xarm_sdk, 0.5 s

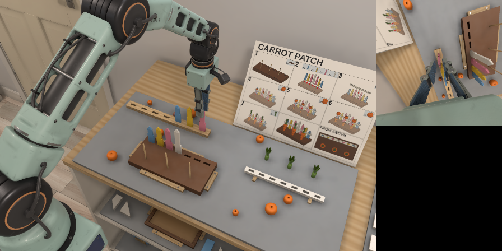R 620 -77 130, -1 0 -100, -100 1 1, 22. Base. Camera -95 -427 912, 59 34 -73, 47 -88 -3
arm.set_servo_cartesian([620.3, -76.7, 130.3, 179.5, 0.0, -90.5])
arm.set_gripper_position(135)
base.move(0.0, 0.0, 0.0)

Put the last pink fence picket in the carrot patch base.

arm.set_servo_cartesian([620.3, -76.5, 112.9, 179.7, 0.0, -90.5])
